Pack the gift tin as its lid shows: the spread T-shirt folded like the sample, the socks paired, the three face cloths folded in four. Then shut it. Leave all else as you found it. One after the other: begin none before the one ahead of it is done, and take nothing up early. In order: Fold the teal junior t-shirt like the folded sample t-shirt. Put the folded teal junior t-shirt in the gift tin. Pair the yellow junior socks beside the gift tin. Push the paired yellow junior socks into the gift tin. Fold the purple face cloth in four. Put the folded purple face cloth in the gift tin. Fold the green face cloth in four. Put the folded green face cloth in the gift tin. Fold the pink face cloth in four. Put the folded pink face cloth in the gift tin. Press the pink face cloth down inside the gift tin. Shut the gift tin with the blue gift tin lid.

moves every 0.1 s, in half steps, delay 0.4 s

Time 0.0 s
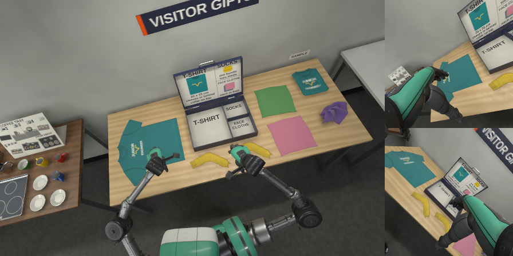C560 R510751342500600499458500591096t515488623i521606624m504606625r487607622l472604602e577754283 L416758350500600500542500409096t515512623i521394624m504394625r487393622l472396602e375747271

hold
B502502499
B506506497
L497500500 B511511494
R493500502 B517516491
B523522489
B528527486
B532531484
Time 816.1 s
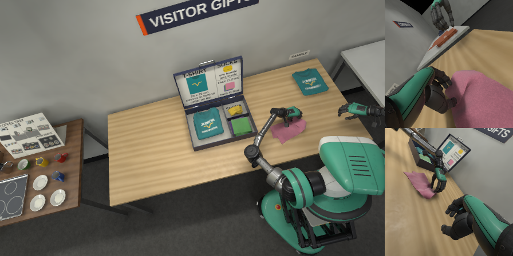C560 R683826432478596514418474551029t515525624i520569625m504569625r487569622l472571609e758779342 L621854449526596507407527475037t515480623i521428625m504429625r487429621l472428609e539816374

Lt503475495i500511498m500505499
Lt500504502i500498501m500499501r500496500l500496500
Lt499513503r500496500
Lt499515503m500497501
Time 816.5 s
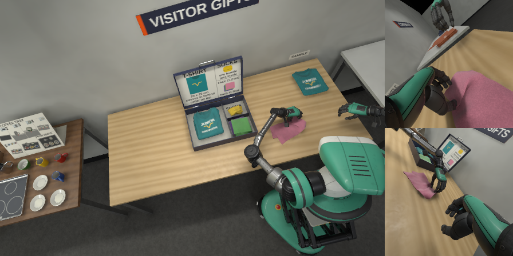C560 R683826432478596514418474551029t515525624i520569625m504569625r487569622l472571609e758779342 L621854449526596507407526475033t514477623i521429625m504429625r487431621l472429609e539816374

L500498500t499507501
Lt500504501
hold
hold
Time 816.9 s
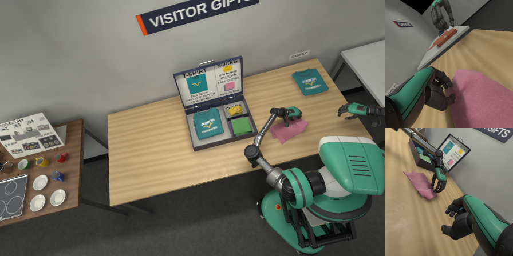C560 R683826432478596514418474551029t515525624i520569625m504569625r487569622l472571609e758779342 L621854449526596507407526475030t515474624i521430625m504429626r487429621l472427609e539816374

L498498499
R496498499498502499500 L498486499499498502500
R490498497497504497500 L497474497499496504500t500501500
R483500496497506495500 L495460496499494504500t500500499
R480500496495508493500 L492452494498492506500t500499500
R477500496497508495500 L488454490496486507500
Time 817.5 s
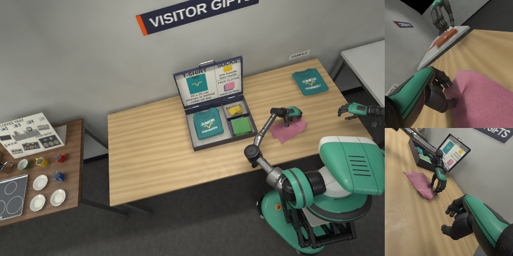C560 R683826432478596514418474552029t515525624i520569625m504569625r487569622l472571609e758779343 L621853449525596507407526475035t515479625i521429625m504429626r487428621l472426609e539816374

R477500496498508496500 L483464489498480506500t500499500
R475500495498508496500 L479470485496476505500
R475500495497510497500 L476472482496474505500e465470479
R476500498498510499500 L473474480496474505500e464468478
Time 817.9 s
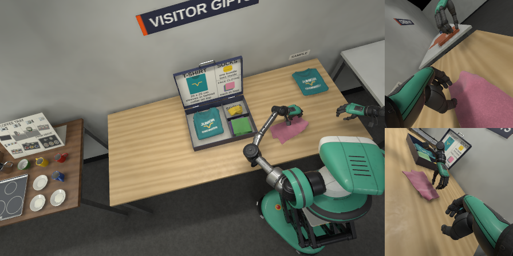C560 R680826431482598512420479556029t515525624i520569625m504569625r487569622l472571609e757779345 L619845448521597507407522470035t515479625i521429625m504429626r487428621l472426609e536810374

R476500498498508499500 L470476477497476503500
R477502499498508499500 L468478476497476503500
R477500499500508497500 L468480476496474505500
R477502499500508497500 L468484476496474505500
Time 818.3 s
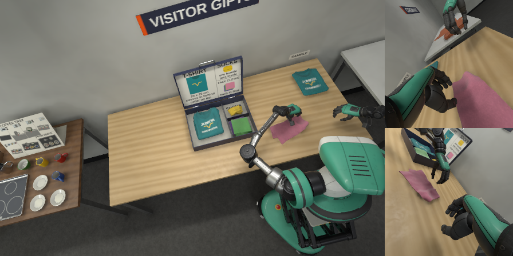C560 R675826431485598512424481562029t515525624i520569625m504569625r487569622l472571609e757779348 L614839445516598508414518453034t515478624i521429625m504429626r487428621l472426609e529804369

R479502501497510497500 L468486476496474505500
R479502501497510497500 L468488476496476505500
R477502499498508499500 L471492476496476505500
R477502499498508499500 L474494478496474505500
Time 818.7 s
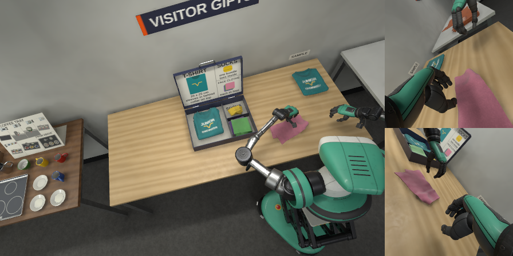C560 R670826430487599512427483566029t515525624i520569625m504569625r487569622l472571609e757782353 L607834440512599509423515437034t515478624i521429625m504429626r487428621l472426609e522800363

R480502499498510496500 L475494480496474505500
R480502499495510496500 L478496479495476503500
R480502499495510496500 L480496481493476502500
R479502501495512496500 L481498482493474502500
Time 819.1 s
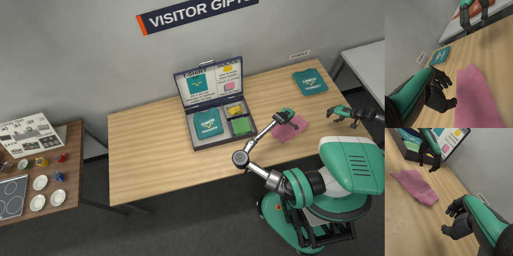C560 R665827430489599510431485571029t515525624i520569625m504569625r487569622l472571609e756787359 L601832435507599508436511424034t515478624i521429625m504429626r487428621l472426609e518798358

R480502502495512496500 L480496483495474503500e493486489
R482502500497512497500 L481498482495476503500e495486491
R482502500497510497500 L483498480493476502500
R480506499495510496500 L483498480493474502500
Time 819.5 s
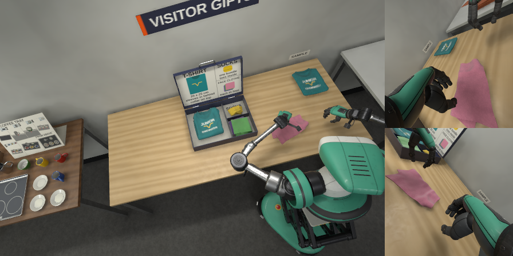C560 R661827430493599508437489577029t515525624i520569625m504569625r487569622l472571609e754795367 L596831431504600505451507413034t515478624i521429625m504429626r487428621l472426609e516796355

R482504500495510496500 L481496482495474503500
R482504500495512496500 L483498483495474503500
R482502500495512496500 L486498483493476502500
R483502499495510496500 L487498484493478502500
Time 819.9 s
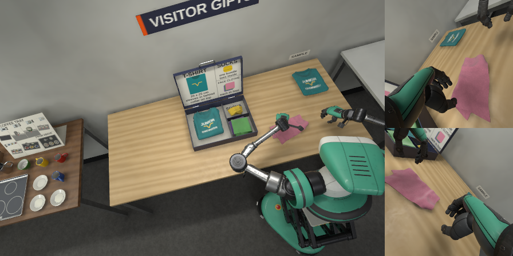C560 R657828430495600506443493582029t515525624i520569625m504569625r487569622l472571609e749801375 L592831427502600502469502405034t515478624i521429625m504429626r487428621l472426609e515794353

R487502500497508497500 L490500487496482502500
R492502501498506499500 L495500491496486502500
R494502501498504499500 L495500493497490500500
L498498496499496502500
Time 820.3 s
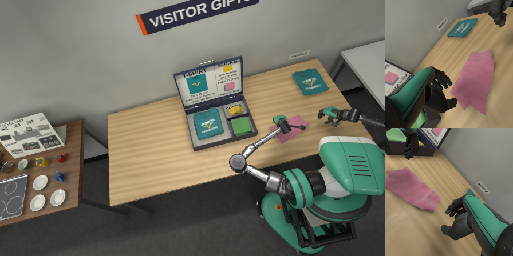C560 R653829430498600502450497587029t515525624i520569625m504569625r487569622l472571609e744806382 L588830423500600498487498401034t515478624i521429625m504429626r487428621l472426609e514793353

R498500499
hold
L500500500
Lt500499500m500501500r500501500l500501500
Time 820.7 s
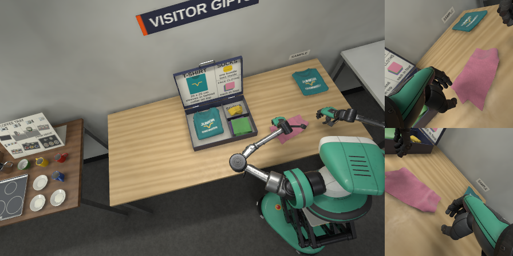C560 R652829430500600501454499589029t515525624i520569625m504569625r487569622l472571609e742808385 L587831421500600496496496400034t515478624i521429625m504429626r487428621l472426609e514793353

L503506497500502500500t500495499i500503499m500502499
L507514495500506500500t500498500i500501500m500501500
L509524492500508500500
L512530489500510500500
L514536486500514500500
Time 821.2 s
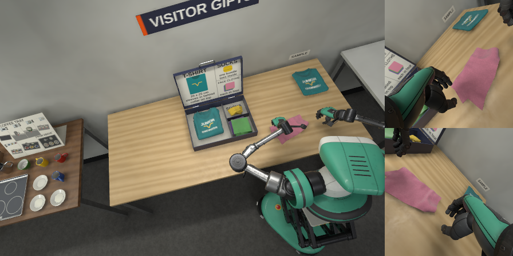C560 R652829430500600501454499589029t515525624i520569625m504569625r487569622l472571609e742808385 L587831421499600495496495400033t515478624i521429625m504429625r487429621l472427609e514793353

L514540486500514500500e495510493
L516542487501514498500
L516540487501512498500
L514542486500510500500
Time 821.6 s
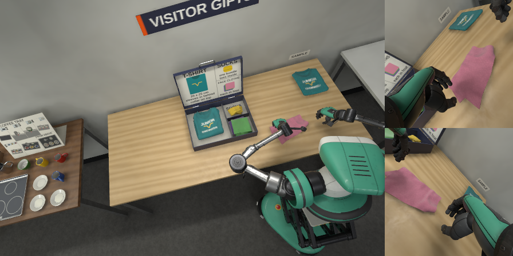C560 R652829430500600501453499589029t515525624i520569625m504569625r487569622l472571609e742808385 L589836419499600495489495401031t515476624i521430625m504430625r487429621l472427609e514796352

L513542487500506500500
L512536489500504500500
L511530491500504500500
L508522494500504500500
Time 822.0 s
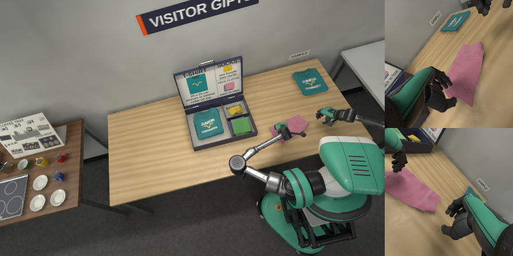C560 R652829430500600501454499589029t515525624i520569625m504569625r487569622l472571609e742808385 L592845417499600496480496402031t515476624i521430625m504430625r487429621l472427609e514799352

L507516495
L503508497
hold
hold
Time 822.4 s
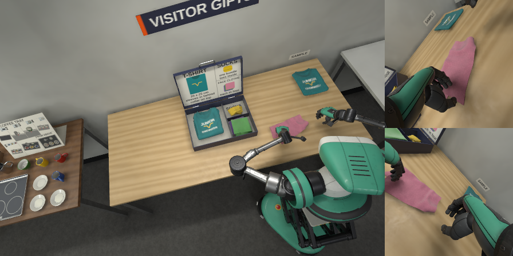C560 R652829430500600501453499589029t515525624i520569625m504569625r487569622l472571609e742808385 L595852414498600496476496403031t515476624i521430625m504430625r487429621l472427609e514802352

L500504500
L500510500
L500512500
L500512500
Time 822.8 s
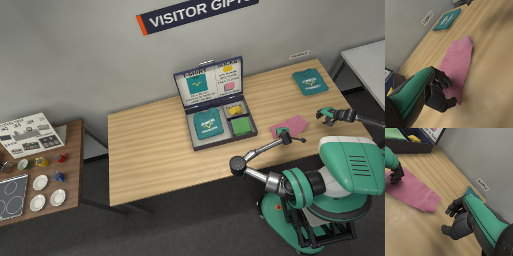C560 R652829430500600501453499589029t515525624i520569625m504569625r487569622l472571609e742808385 L595854414498600496476495403031t515476624i521430625m504430625r487429621l472427609e514802352

L500512500
L500510500
L501508498
hold
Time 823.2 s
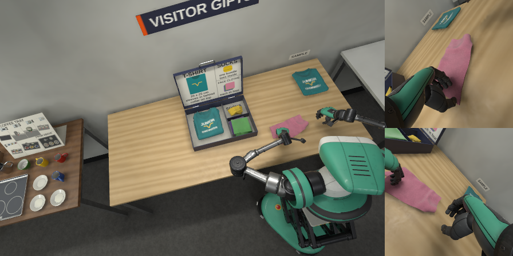C560 R652829430500600501453499589029t515525624i520569625m504569625r487569622l472571609e742808385 L595856414498600496476495403031t515476624i521430625m504430625r487429621l472427609e515804352

L500506497
hold
Lt500498500i500502500m500502500r500502500l500503500
Lt500495500i500505500m500504500r500505500l500505500
Ll501505500
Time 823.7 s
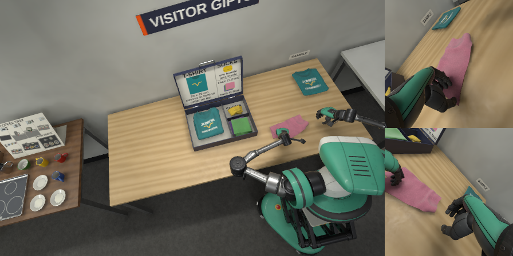C560 R652829430500600501453499589029t515525624i520569625m504569625r487569622l472571609e742808385 L595857414498600497476496403030t515476624i521431625m504431625r487430621l472427609e515804352

Lt500495500i500505500m500504501r500505500l501505500
Lt500496500i500505500m500503501r500505500l500505500
Lt500496500i500505500m500504501l500505500
Lt500496500i500505500m500504500r500505500l500505500
Lt500496500i500506500m500504500r500505500l500505500
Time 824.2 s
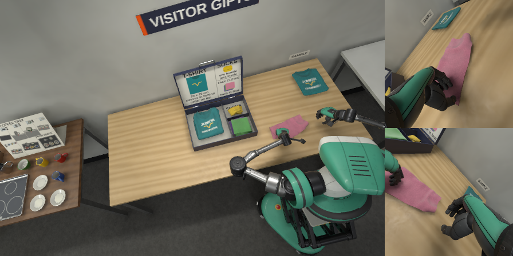C560 R652829430500600501454499589029t515525624i520569625m504569625r487569622l472571609e742808385 L595857414498600497476496403021t515471624i521435625m504435625r487434621l473433609e515804352

Lt500496500i500506500m500504500r500505500l500505500
Lt500495500i500506500m500504501r500505500l500505500
Lt500495500i500507500m500504501r500505500l500505500
Lt500495500i500507499m500504501r500505500l500505500
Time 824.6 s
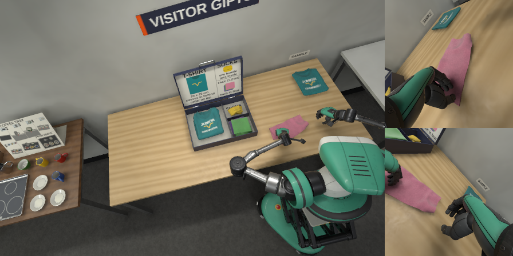C560 R652829430500600501453499589029t515525624i520569625m504569625r487569622l472571609e742808385 L595857414498600497476496403011t515466624i521441626m504440625r487440622l472439609e515804352

Lt500495500i500508498m500504500r500505500l500505500
Lt499494500m500505500r500505500l500505500
Lt500494500r500505500
Lt500493499m500504501
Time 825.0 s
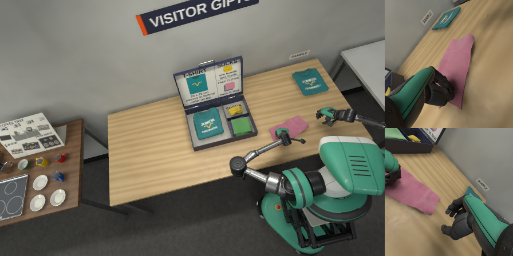C560 R652829430500600501453499589029t515525624i520569625m504569625r487569622l472571609e742808385 L595857414498600497476496403000t516461625i521448626m504446625r487446622l472446609e515804352

Lt501492497m500500499
Lt502478492i498512495m500505498
Lt504468486i498518492m500507496
Lt505466484i498520491m501508497
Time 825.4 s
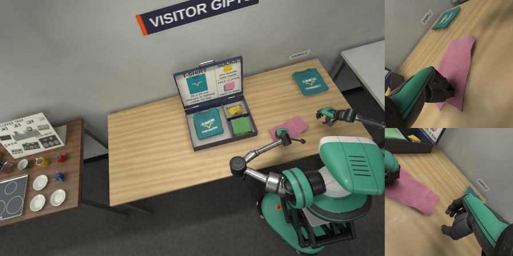C560 R652829430500600501453499589029t515525624i520569625m504569625r487569622l472571609e742808385 L595857414498600496476496403000t515459626i521450626m504451625r487452622l472450609e515804352

Lm501508496
hold
hold
hold
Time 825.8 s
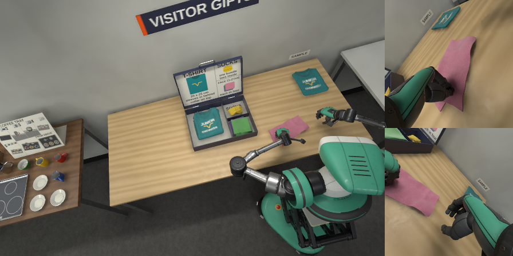C560 R652829430500600501453499589029t515525624i520569625m504569625r487569622l472571609e742808385 L595857414498600496476496403000t513454624i521450626m504451625r487453622l472451609e515804352

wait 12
L497498500
L499492502
L497484503
L498478506e499484502
L496474507500502500500
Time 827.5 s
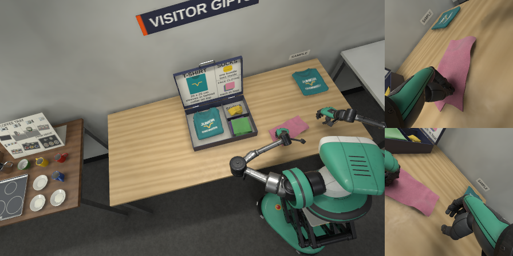C560 R652829430500600501453499589029t515525624i520569625m504569625r487569622l472571609e742808385 L595857414498600496476496403000t513453624i521450626m504451625r487453622l472451609e515804352

L497472510501504498500
L495474512501506498500
L493476515503506500500
L493476518503508500500t502504500i499500500m501498500r500496500l500497500
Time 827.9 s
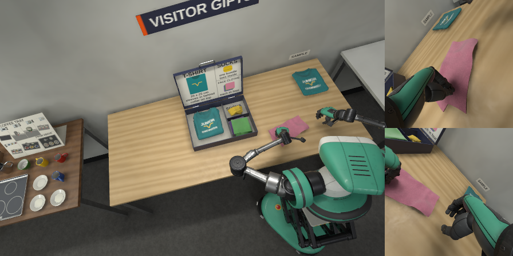C560 R652829430500600501453499589029t515525624i520569625m504569625r487569622l472571609e742808385 L595853415498600496475496403000t513453624i521450626m503451625r487453622l472451609e514801352

L493476520504510498500
L492478522504510498500m500499500
L491480524503508500500t501492497i500505498m500501500
L492484522503506500500t501493497
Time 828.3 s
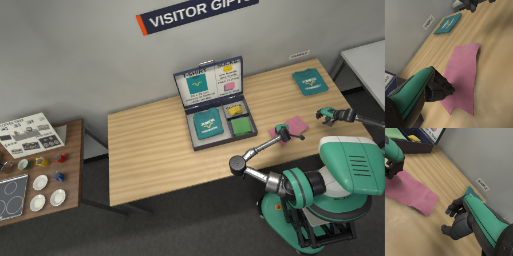C560 R652829430500600501453499589029t515525624i520569625m504569625r487569622l472571609e742808385 L594848418499600497471497404000t513454624i521449626m504451625r487452622l472450609e514800351

L495488519501506498500t501497499i500502499m500500501
L496492515501504498500i500502499m499500500
L495494512503504500500
Lm500500499
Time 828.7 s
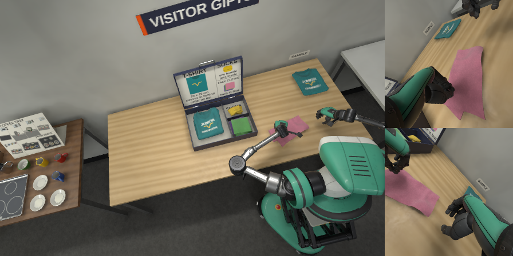C560 R652829430500600501454499589029t515525624i520569625m504569625r487569622l472571609e742808385 L592844423499600500465500406000t514456624i522449626m504450625r487449622l472448609e514798351

L499498502t501497499
hold
Lm500501500
Ll500499500
